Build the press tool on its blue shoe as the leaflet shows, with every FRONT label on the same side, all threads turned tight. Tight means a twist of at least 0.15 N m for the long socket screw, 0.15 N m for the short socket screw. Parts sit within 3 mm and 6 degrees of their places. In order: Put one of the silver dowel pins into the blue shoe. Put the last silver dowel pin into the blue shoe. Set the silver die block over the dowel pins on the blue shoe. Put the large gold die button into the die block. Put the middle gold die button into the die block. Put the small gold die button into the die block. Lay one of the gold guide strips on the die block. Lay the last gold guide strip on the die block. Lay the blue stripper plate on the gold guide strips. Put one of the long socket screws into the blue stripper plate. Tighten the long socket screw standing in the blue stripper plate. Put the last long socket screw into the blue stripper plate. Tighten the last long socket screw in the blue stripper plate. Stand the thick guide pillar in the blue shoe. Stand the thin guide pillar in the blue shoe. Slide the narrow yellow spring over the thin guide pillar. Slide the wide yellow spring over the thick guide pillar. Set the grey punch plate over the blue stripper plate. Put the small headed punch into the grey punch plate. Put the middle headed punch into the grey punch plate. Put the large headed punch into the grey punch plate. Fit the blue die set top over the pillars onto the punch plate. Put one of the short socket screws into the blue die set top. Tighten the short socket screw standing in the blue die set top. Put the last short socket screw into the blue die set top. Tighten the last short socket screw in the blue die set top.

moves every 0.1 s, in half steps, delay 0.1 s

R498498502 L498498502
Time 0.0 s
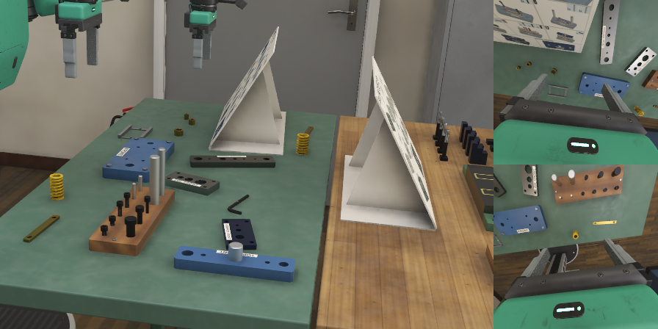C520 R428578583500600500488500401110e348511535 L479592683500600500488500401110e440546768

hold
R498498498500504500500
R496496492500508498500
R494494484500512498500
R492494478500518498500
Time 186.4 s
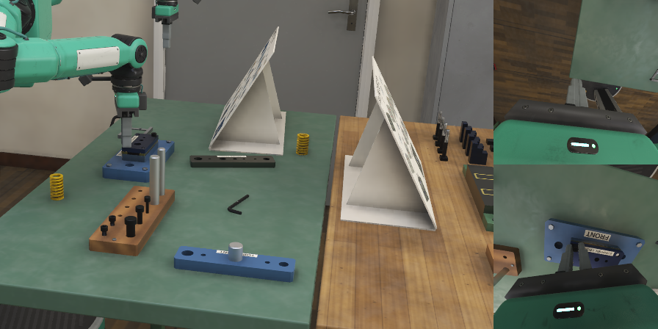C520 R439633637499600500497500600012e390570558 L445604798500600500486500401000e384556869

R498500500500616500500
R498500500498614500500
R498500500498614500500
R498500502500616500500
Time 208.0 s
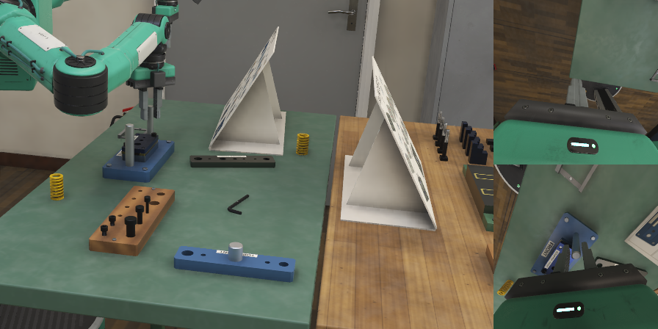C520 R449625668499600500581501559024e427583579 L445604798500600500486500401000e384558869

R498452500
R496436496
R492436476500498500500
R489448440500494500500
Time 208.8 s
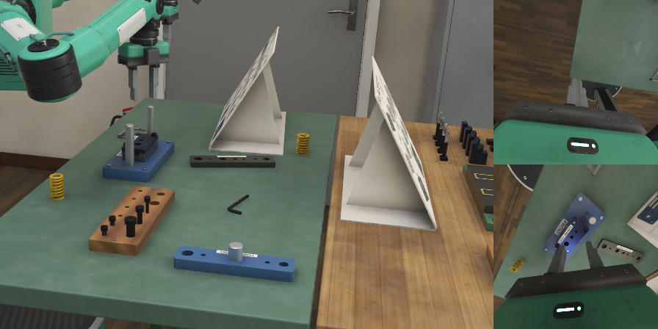C520 R446609648500600500577500564040e405572564 L444604798500600500486500401000e384558869

R481510392500490500500
R483508392498490500500
R479510392498490500500
R473510394500490500500e382462487
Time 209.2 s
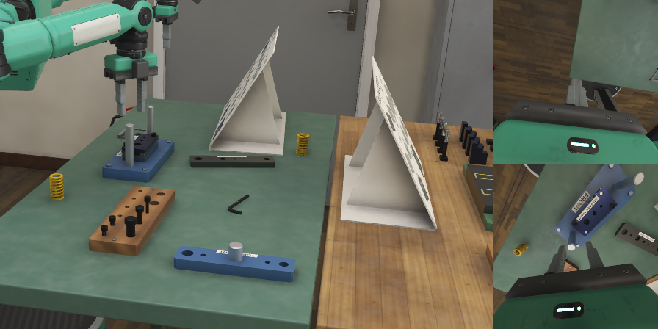C520 R443612625500600500572500570040e377563556 L445604798500600500486500401000e384558869

R463510398500490500500
R451510403500490500500
R435510411498490500500
R423510421498490500500e374464521
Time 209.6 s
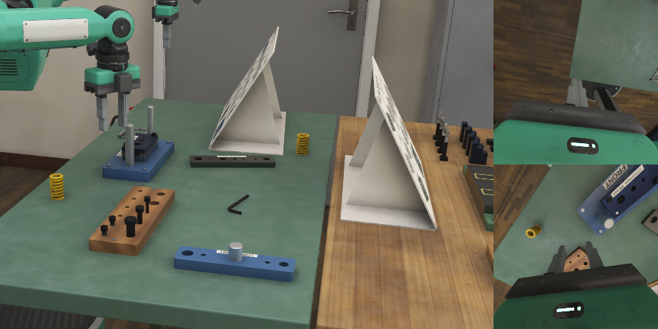C520 R434614603499600500566500575040e351554556 L445604797500600500486500401000e384558869

R413510435500490500500e376470531
R407512447500492500500e378476539
R418524461500494500500
R448546477500496500500
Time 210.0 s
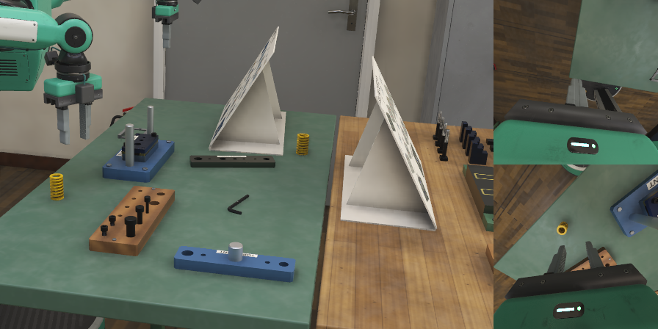C520 R416617590500600500561500579040e326549564 L445604798500600500486500401000e384558869

R476556490
R494546498
R498526500
hold
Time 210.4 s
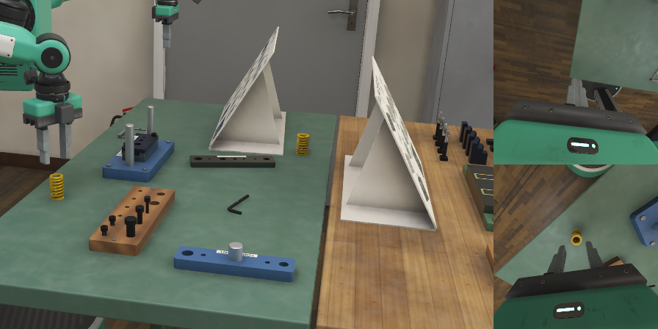C520 R411627587499600500560500580040e325548565 L445604798500600500486500401000e385558869

R496500502
R498498502
hold
hold
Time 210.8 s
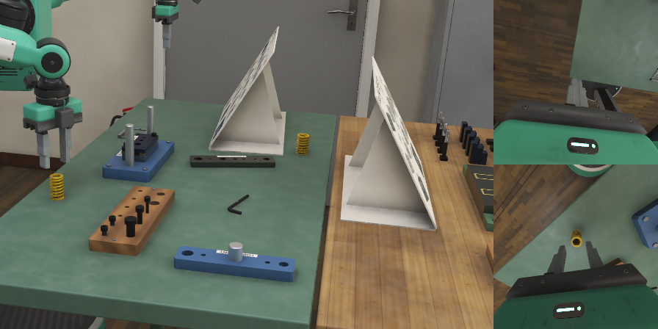C520 R411628588500600500560500580040e325548565 L445604798500600500486500401000e384558869

R498514502
R498530502e514508494
R498538502e514510492
R500536502
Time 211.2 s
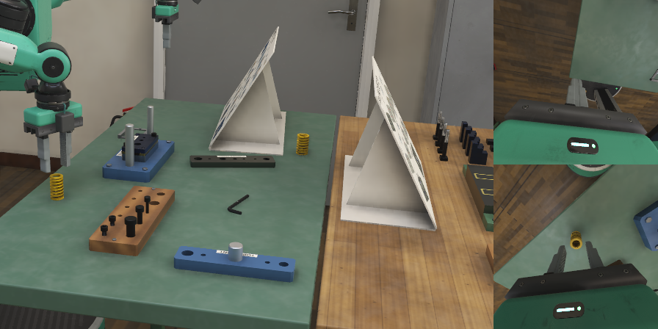C520 R411632588499600500560500580040e327549564 L445604798500600500486500401000e384558869

R498530502
R498524500
R498514500
hold
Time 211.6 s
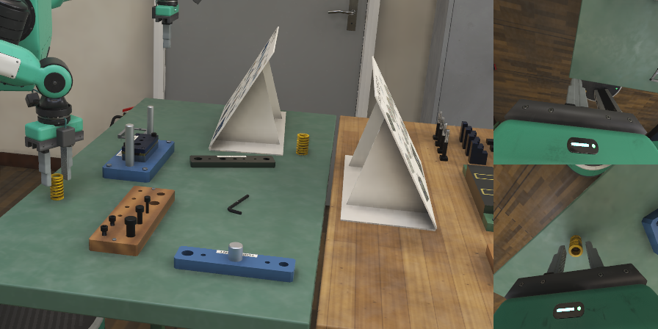C520 R411639588499600500560500580040e329549563 L445604798500600500486500401000e384558869

hold
R498498502500500500460
hold
hold
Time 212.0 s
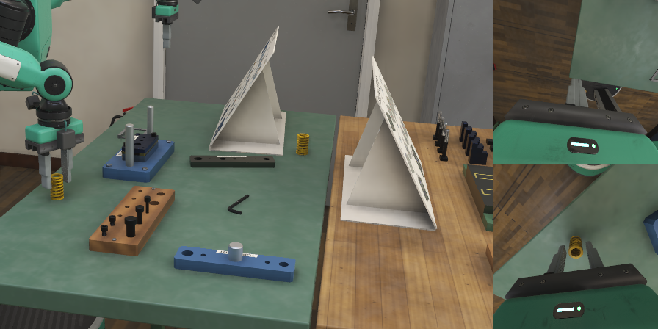C520 R411639588499600500560500580026e329549563 L445604798500600500486500401000e384558869

R498498500
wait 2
R498478500
R498454500
R500424504500498498500e478498512
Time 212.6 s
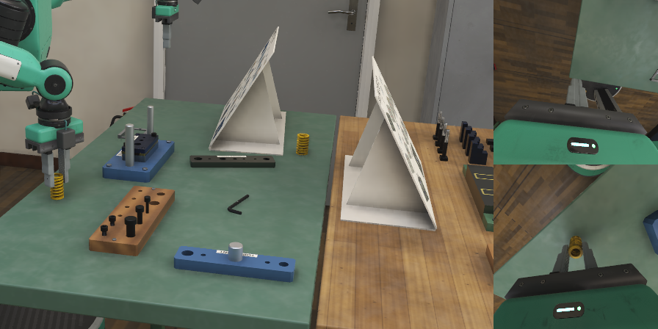C520 R411636588499600500560500580026e328548563 L445604797500600500486500401000e384558869

R506402508500494498500e480504508
R524392522500482500500e512506494
R544396538500468502500e552514477
R567422559500452502500e598526461
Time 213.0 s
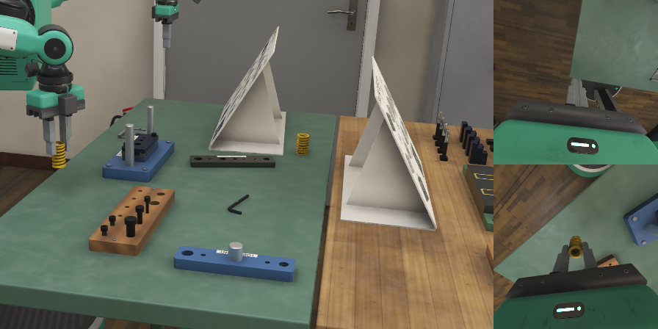C520 R415616591500600500553500585026e329550563 L444604798500600500486500401000e384558869

R585446573500440500500e636534457
R591468585500432500500e660538464
R587478593502428500500e666550476
R575480603502428500500
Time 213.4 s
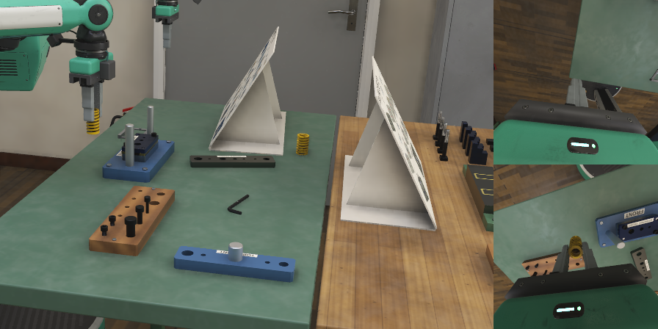C520 R433606607499600500511500599026e360558555 L445604797500600500486500401000e385558869

R565478609500428498500
R551480615500426498500
R539482620502426500500
R525482624502428500500
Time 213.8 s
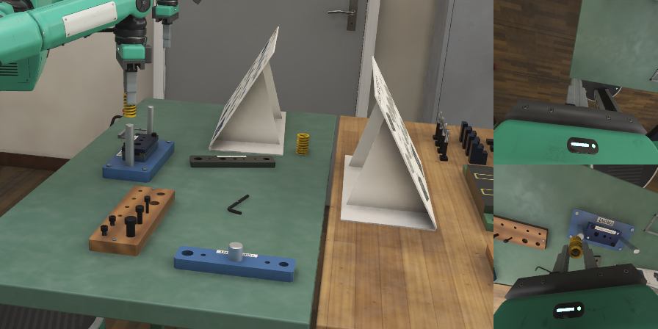C520 R446602630499600500458500591026e395569560 L445604798500600500486500401000e384558869

R515482626500430500500e651534568
R505482626500432500500e639516575
R501488620502438500500e617490575
R499512592502452500500e579484559
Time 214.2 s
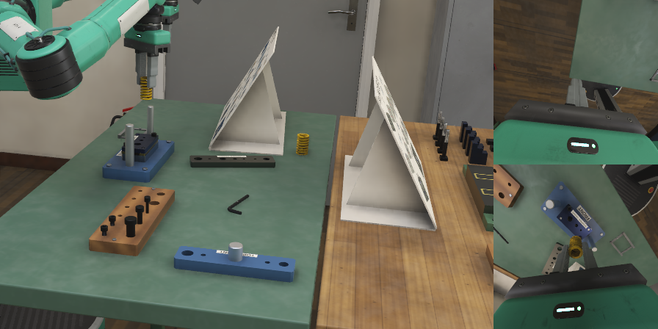C520 R449599657499600500419499558026e424572575 L445604798500600500486500401000e384558869

R497536560500468500500e546500534
R498544530502484500500e518514514
R498536508e502514504
R498518498
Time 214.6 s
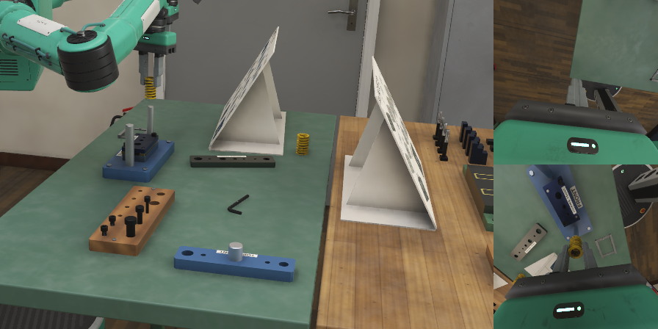C520 R449606668498600500409498540026e430573580 L445604798500600500486500401000e384558869

R498504498
hold
hold
hold
hold
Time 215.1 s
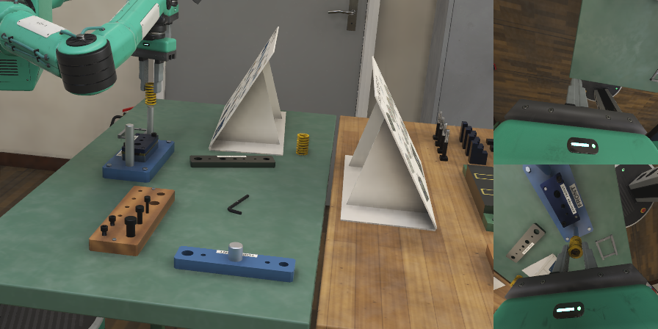C520 R449608668499600500409498541026e430573580 L445604798500600500486500401000e384558869

R498506500500500498500
R498516500
R496524500
R498530500
R498542500
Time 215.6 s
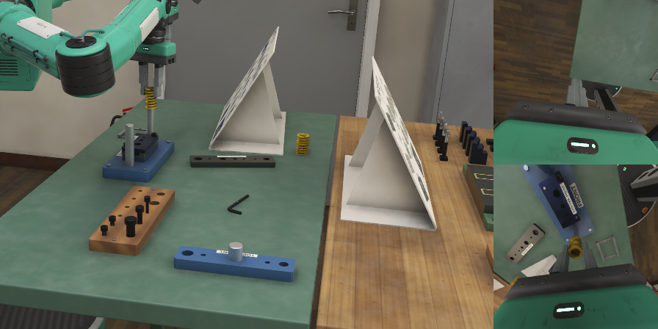C520 R449612668499600500409499541026e429575579 L445604798500600500486500401000e384558869

R498554500
R498560500
R498560500
R498554500
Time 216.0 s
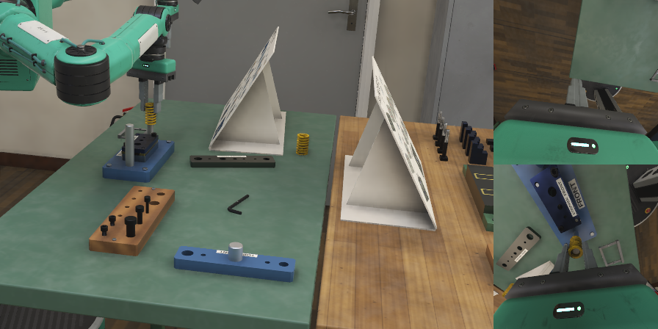C520 R449624668499600500409499541026e427580579 L445604798500600500486500401000e384558869

R498546500
R498534500
R498522500
hold
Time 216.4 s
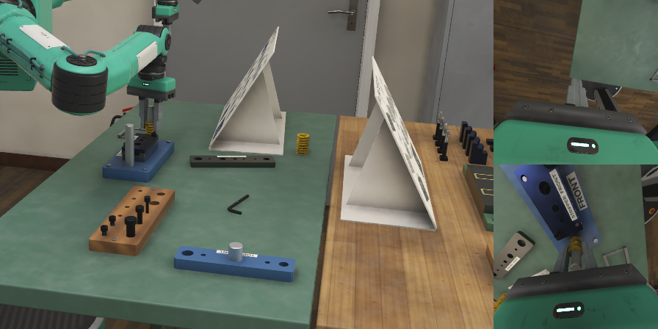C520 R449633668499600500409499541026e426584578 L445604798500600500486500401000e384558869

R498502500
hold
hold
R498502500502500500510
R498502500502500500509
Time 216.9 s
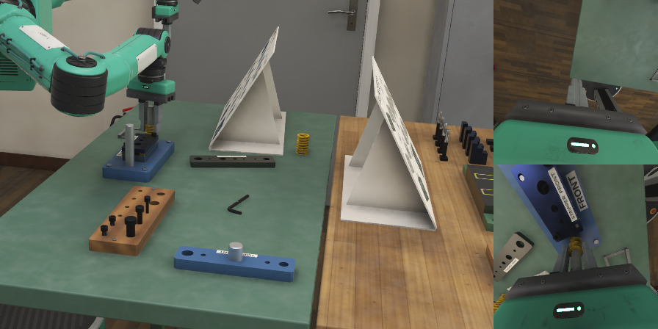C520 R449633668500600500409500541027e426584578 L445604798500600500486500401000e384558869

hold
hold
R498488500
R498474500
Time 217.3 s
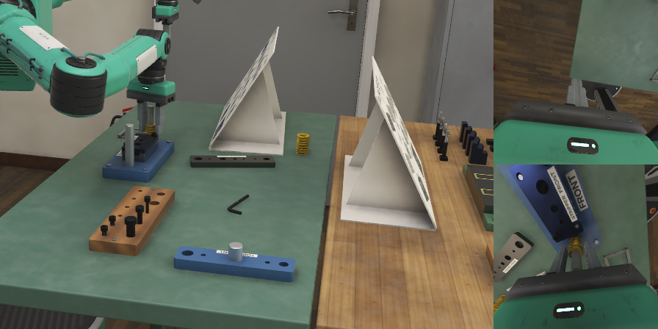C520 R449634668499600501409499541035e426584578 L445604798500600500486500401000e384558869

R498458498
R498446498e508474502
R498440500
R498436500
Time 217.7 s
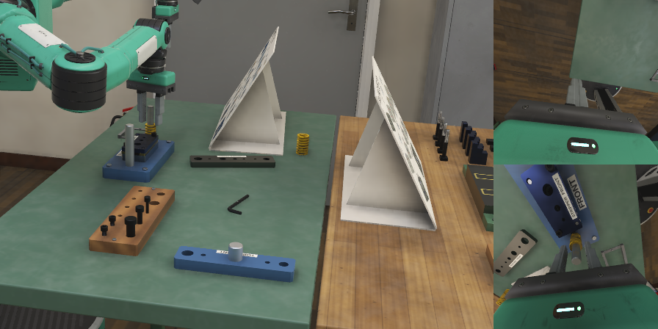C520 R449625668500600501409499541035e427579578 L445604798500600500486500401000e384558869

R500438488
R504440470
R511444448
R515448430498500500500
